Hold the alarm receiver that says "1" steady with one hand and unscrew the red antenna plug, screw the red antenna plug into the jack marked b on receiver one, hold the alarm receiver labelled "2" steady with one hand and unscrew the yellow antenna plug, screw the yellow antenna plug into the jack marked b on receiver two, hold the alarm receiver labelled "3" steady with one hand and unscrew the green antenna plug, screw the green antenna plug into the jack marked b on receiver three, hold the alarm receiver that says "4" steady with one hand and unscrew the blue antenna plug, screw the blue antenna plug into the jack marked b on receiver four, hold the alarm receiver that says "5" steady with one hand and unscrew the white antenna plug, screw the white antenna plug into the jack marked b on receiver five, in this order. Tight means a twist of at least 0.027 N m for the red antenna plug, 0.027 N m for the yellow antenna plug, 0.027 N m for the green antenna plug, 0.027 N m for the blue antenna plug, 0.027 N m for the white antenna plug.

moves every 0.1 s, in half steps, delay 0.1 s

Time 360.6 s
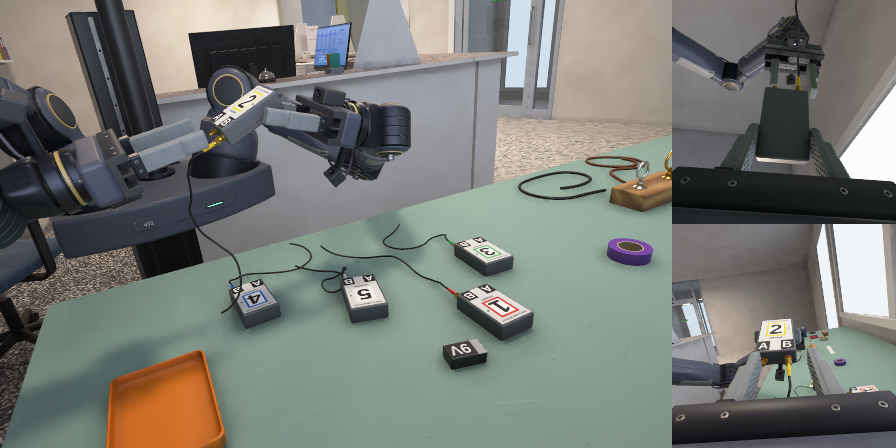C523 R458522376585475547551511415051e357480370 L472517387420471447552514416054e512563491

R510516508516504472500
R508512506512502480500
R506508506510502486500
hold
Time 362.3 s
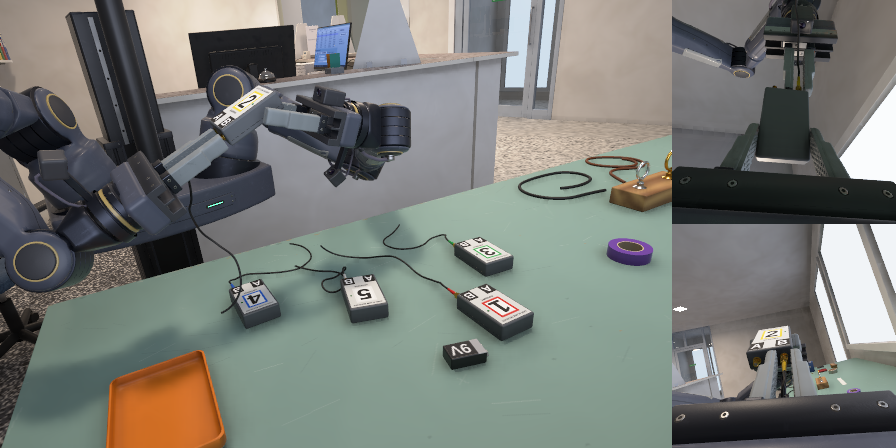C523 R462523378580457542553518417015e361492364 L472517387420471447552514415054e512563491

hold
hold
hold
hold
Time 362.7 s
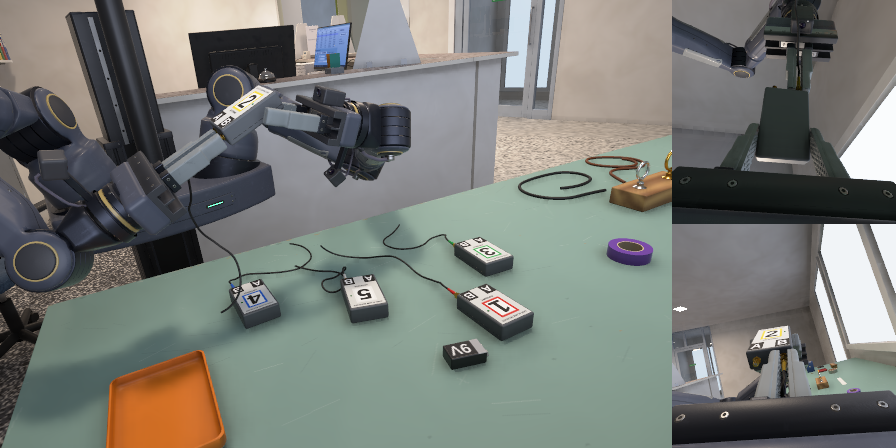C523 R462523378580457542553518417007e361492364 L472517387420471447552514415054e512563491

R498500502504498502500
R498500502512494506500
R498498502522488512500
R500498502532482516500
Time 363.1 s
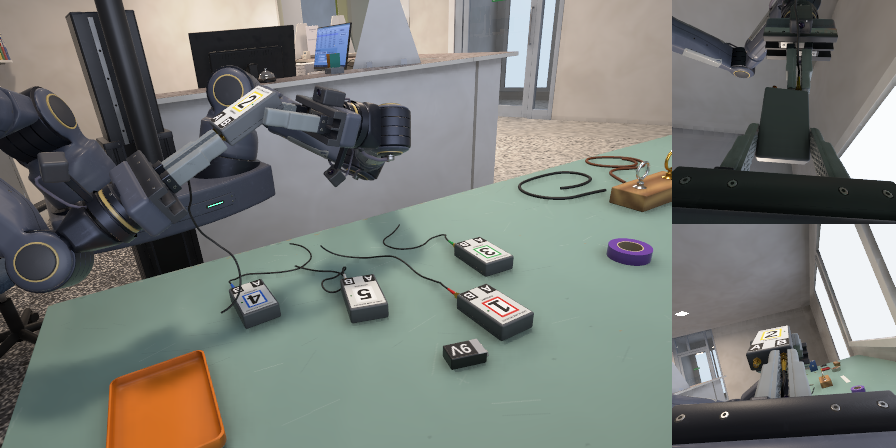C523 R462523378580457541555527421008e361492364 L472517387421471447552515416054e512563491

R500498502534482516500
R498500502528486514500
R498498502516492508500
hold
